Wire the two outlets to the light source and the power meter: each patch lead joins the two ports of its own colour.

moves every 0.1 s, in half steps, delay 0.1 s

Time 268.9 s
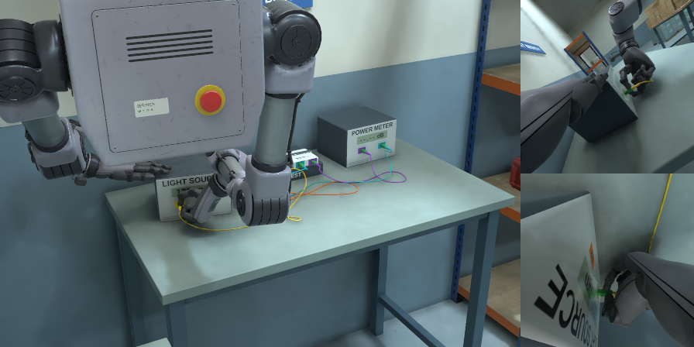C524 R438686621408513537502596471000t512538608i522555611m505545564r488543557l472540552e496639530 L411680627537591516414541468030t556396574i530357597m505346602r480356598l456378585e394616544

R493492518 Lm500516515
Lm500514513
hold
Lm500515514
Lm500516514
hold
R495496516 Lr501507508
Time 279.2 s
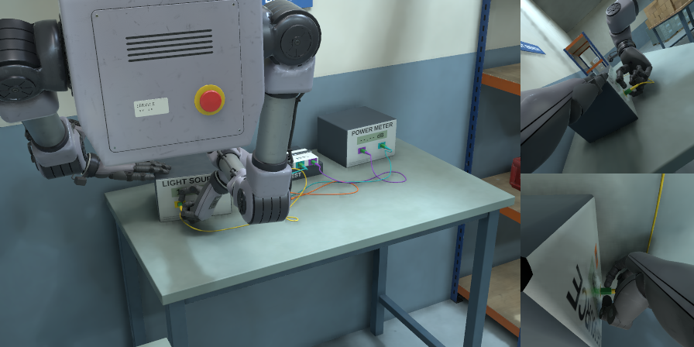C524 R439685622408514536502595469005t515531609i522562610m505543573r489540566l473538559e497639531 L411680627537591516414541468029t556396574i530357597m505347602r480356598l456378585e394616544

R556478475514486497500i500499500r500501500
R568466468528472494500t500499500i500501501r500500499 Li498515513
R572458474541460490500r500500499 Lr501505505
R577468489547454489500i500501500 Lr501506506
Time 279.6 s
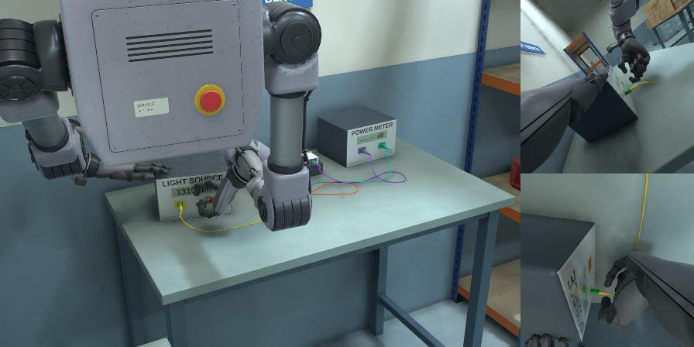C524 R452679617404513524510598485008t515530609i522563610m505544574r489540567l473538560e507640527 L411680627537591516414541468029t556396574i530357597m505347602r480355598l456378585e394616544

R580486505549454489500 Li498514514r501505505
R579496515549456489500 Lr500504504
R577500519549456489500 Li498515515
R571502524547456487500
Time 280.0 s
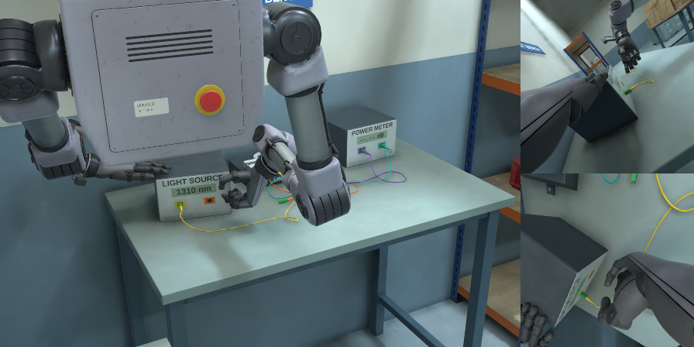C524 R469676618402518496517595526009t515530609i522564610m505544574r489540566l473538560e526638530 L411680627537591516414541468029t556396574i530357597m505347602r480356598l456378585e394616544

R568504528547456485500 Li498516514
R564506532547456485500 Li498514513
R562508532547458485500
R560508538547458485500 Li498516514
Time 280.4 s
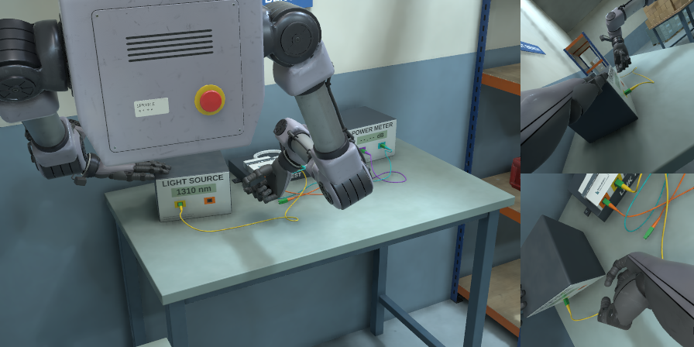C524 R484677624410534473511577562009t515530609i522564610m505544574r489540566l473538560e538633538 L411680627538591516414541468029t556396574i530357597m505347602r480356598l456378585e393616544

R562512540549458483500
R559512544549458481500
R559514546549458479500
R561514552548460477500 Lr500504504
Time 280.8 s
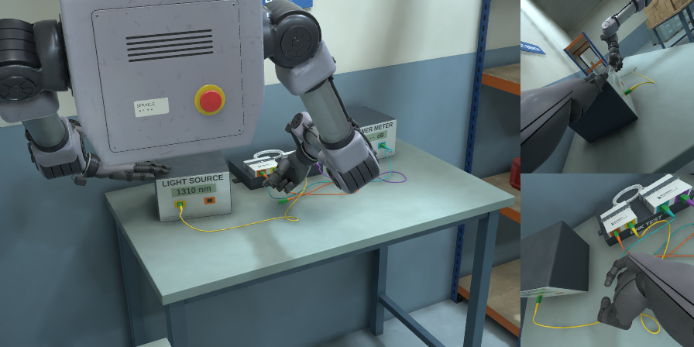C524 R497680634426557464495549587009t515530609i522564610m505544574r489540566l473538560e543629547 L411680627538591516414541468029t556396574i530357597m505347602r480356598l456378585e393616544

R561518552546462477500
R563522554544464477500
R559526550537470478500
R553532545531476482500
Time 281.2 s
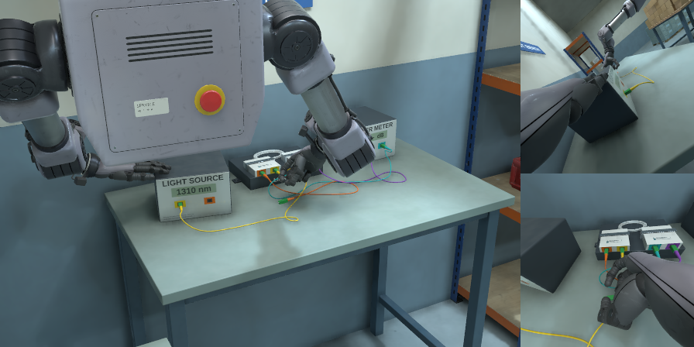C524 R512684647447579468475521595009t516530609i522564610m505544574r489540566l473538560e542624558 L411680627537591516414541468029t556396574i530357597m505347602r480356598l456378585e393616544

R542536535523482485500
R525536518512490493500 Li498515513r500503504
R512530507
R504518500500500498500
